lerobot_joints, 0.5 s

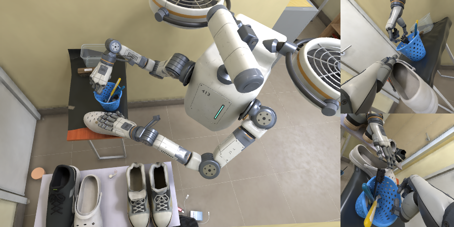R joints -26 29 76 114 80 -95 -56, 238 -471 119, 22 -13 -97, 92 36 16, 6, tips 17 32 106, 18 62 108, 7 44 74, -10 40 64, -21 39 59. L joints 48 -8 -77 82 -130 41 172, 321 -291 58, 7 -36 -93, -6 93 -36, 23, tips 55 -104 74, 26 -140 100, 6 -145 110, -18 -144 99, -40 -124 85. Torso joints 379. Camera 587 52 931, -48 -20 -85, -57 81 13
{"right_j1.pos": -25.8, "right_j2.pos": 29.3, "right_j3.pos": 76.1, "right_j4.pos": 114.4, "right_j5.pos": 79.9, "right_j6.pos": -94.8, "right_j7.pos": -56.0, "right_grip.pos": 6, "right_thumb_x.pos": 17.3, "right_thumb_y.pos": 31.9, "right_thumb_z.pos": 106.5, "right_index_x.pos": 18.1, "right_index_y.pos": 62.1, "right_index_z.pos": 107.6, "right_middle_x.pos": 6.5, "right_middle_y.pos": 43.5, "right_middle_z.pos": 74.0, "right_ring_x.pos": -10.0, "right_ring_y.pos": 40.5, "right_ring_z.pos": 64.3, "right_little_x.pos": -21.2, "right_little_y.pos": 39.0, "right_little_z.pos": 58.9, "left_j1.pos": 48.0, "left_j2.pos": -7.7, "left_j3.pos": -76.8, "left_j4.pos": 81.6, "left_j5.pos": -130.1, "left_j6.pos": 41.0, "left_j7.pos": 171.9, "left_grip.pos": 24, "left_thumb_x.pos": 55.2, "left_thumb_y.pos": -104.0, "left_thumb_z.pos": 74.5, "left_index_x.pos": 26.0, "left_index_y.pos": -139.9, "left_index_z.pos": 100.4, "left_middle_x.pos": 5.9, "left_middle_y.pos": -144.5, "left_middle_z.pos": 110.3, "left_ring_x.pos": -17.6, "left_ring_y.pos": -144.0, "left_ring_z.pos": 98.8, "left_little_x.pos": -39.8, "left_little_y.pos": -123.7, "left_little_z.pos": 84.5, "t1.pos": 378.7}

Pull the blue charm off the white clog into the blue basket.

{"right_j1.pos": -30.1, "right_j2.pos": 42.5, "right_j3.pos": 84.1, "right_j4.pos": 112.4, "right_j5.pos": 88.5, "right_j6.pos": -98.8, "right_j7.pos": -45.8, "right_grip.pos": 6, "right_thumb_x.pos": 17.3, "right_thumb_y.pos": 32.7, "right_thumb_z.pos": 106.5, "right_index_x.pos": 18.0, "right_index_y.pos": 62.0, "right_index_z.pos": 107.6, "right_middle_x.pos": 6.5, "right_middle_y.pos": 43.6, "right_middle_z.pos": 74.2, "right_ring_x.pos": -10.0, "right_ring_y.pos": 40.5, "right_ring_z.pos": 65.7, "right_little_x.pos": -21.0, "right_little_y.pos": 39.0, "right_little_z.pos": 59.6, "left_j1.pos": 45.5, "left_j2.pos": -7.0, "left_j3.pos": -64.5, "left_j4.pos": 94.9, "left_j5.pos": -133.4, "left_j6.pos": 60.8, "left_j7.pos": 172.9, "left_grip.pos": 23, "left_thumb_x.pos": 55.1, "left_thumb_y.pos": -104.2, "left_thumb_z.pos": 74.5, "left_index_x.pos": 26.2, "left_index_y.pos": -142.2, "left_index_z.pos": 98.1, "left_middle_x.pos": 4.7, "left_middle_y.pos": -142.4, "left_middle_z.pos": 112.1, "left_ring_x.pos": -17.6, "left_ring_y.pos": -144.9, "left_ring_z.pos": 97.8, "left_little_x.pos": -39.9, "left_little_y.pos": -124.8, "left_little_z.pos": 83.6, "t1.pos": 378.0}
